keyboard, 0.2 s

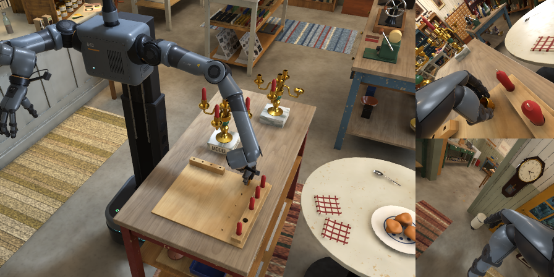R -643 781 1039, 0 100 0, -38 0 -93, 96, tips 17 -13 122, 29 106 123, 6 107 125, -18 107 121. L 175 1158 1145, 0 100 0, -46 0 -89, 22, tips 17 -25 124, 25 -63 125, 6 -64 125, -13 -41 66. Base. Camera 1205, 0 63 78, 100 0 0

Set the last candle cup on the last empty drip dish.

L> x17 thumb 1 -12 -3 index -1 6 -1 middle 0 5 -2 ring 0 0 -2
